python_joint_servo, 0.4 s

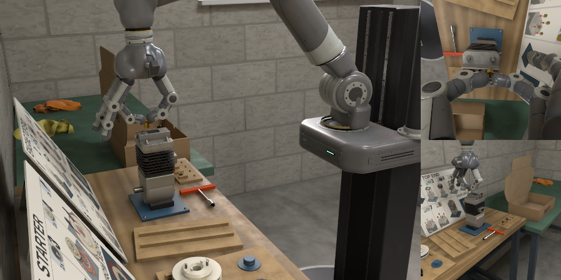R joints 11 31 28 73 -43 96 -14, 667 71 1072, -1 0 -100, 100 1 -1, 3, tips 0 -15 158, 30 95 176, 0 11 160, -30 104 172. Torso joints 681. Base. Camera 898 1036 1364, -35 -88 -33, -92 38 -2
arm.servo_j([0.198, 0.538, 0.491, 1.270, -0.756, 1.679, -0.237])
arm.gripper.move(0.003)
arm.move_thumb(0.000, -0.015, 0.158)
arm.move_index(0.030, 0.095, 0.176)
arm.move_middle(0.000, 0.011, 0.160)
arm.move_ring(-0.030, 0.104, 0.172)
torso.move(0.681)
base.move(0.000, 0.000, 0.000)

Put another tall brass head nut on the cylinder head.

arm.servo_j([0.183, 0.550, 0.490, 1.270, -0.756, 1.653, -0.211])
arm.gripper.move(0.000)
arm.move_thumb(0.000, -0.010, 0.155)
arm.move_middle(0.000, 0.004, 0.156)
